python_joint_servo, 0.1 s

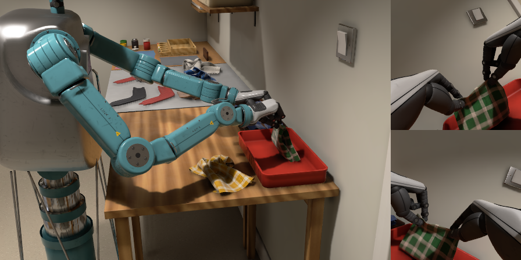R joints 36 20 -27 88 4 -29 44, 680 -149 127, 60 35 -72, 78 -8 62, 0, tips 13 40 125, 16 53 126, 6 45 64. L joints 65 6 -73 58 -21 -23 100, 702 -60 111, 51 -47 -72, -79 9 -61, 0, tips 17 -38 124, 20 -52 126, 6 -45 63. Torso joints 294. Base. Camera 193 -1321 603, 18 91 -37, 98 -21 -3
right.servo_j([0.635, 0.343, -0.479, 1.533, 0.078, -0.511, 0.773])
right.gripper.move(0.000)
right.move_thumb(0.013, 0.040, 0.125)
right.move_index(0.016, 0.053, 0.126)
right.move_middle(0.006, 0.045, 0.064)
left.servo_j([1.134, 0.105, -1.277, 1.006, -0.369, -0.406, 1.750])
left.gripper.move(0.000)
left.move_thumb(0.017, -0.038, 0.124)
left.move_index(0.020, -0.052, 0.126)
left.move_middle(0.006, -0.045, 0.063)
torso.move(0.294)
base.move(0.000, 0.000, 0.000)

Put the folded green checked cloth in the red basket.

right.servo_j([0.625, 0.345, -0.478, 1.541, 0.078, -0.516, 0.773])
right.move_thumb(0.015, 0.051, 0.122)
right.move_index(0.017, 0.044, 0.123)
right.move_middle(0.006, 0.045, 0.063)
left.servo_j([1.122, 0.109, -1.273, 1.019, -0.381, -0.412, 1.751])
left.move_thumb(0.017, -0.054, 0.118)
left.move_index(0.019, -0.035, 0.119)
